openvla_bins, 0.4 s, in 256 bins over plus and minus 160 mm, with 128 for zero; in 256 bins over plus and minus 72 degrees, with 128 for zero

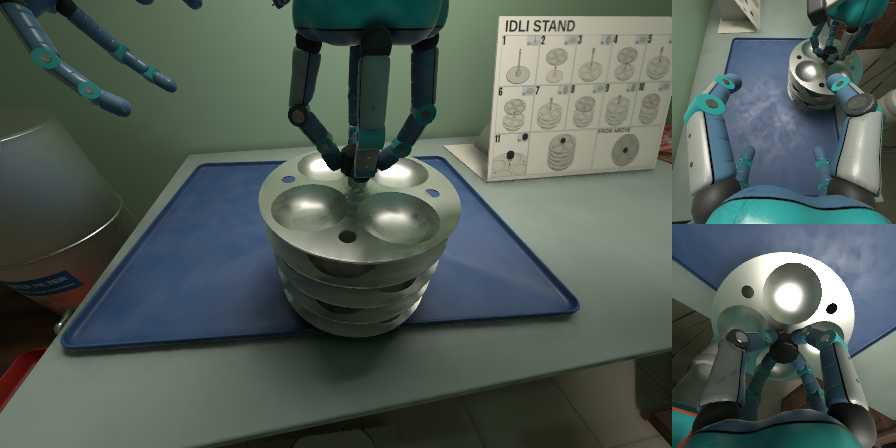R 19 -57 188, 1 73 68, 100 -2 1, 25, tips 0 -19 123, 19 0 122, 0 19 123, -19 0 122. L -168 -163 207, 78 42 46, 50 4 -87, 114, tips 0 64 123, 63 0 123, 0 -64 123, -64 0 123. Base. Head -6 42. Camera 260, 0 -74 -67

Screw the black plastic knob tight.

128 132 131 128 158 155 20 128 128 128 128 128 128 128 128 128 128 128 128 128 128 128 128 128 128 229 128 128 128 128 128 128 128 128 128 128 128 128 128 128 128 128 128
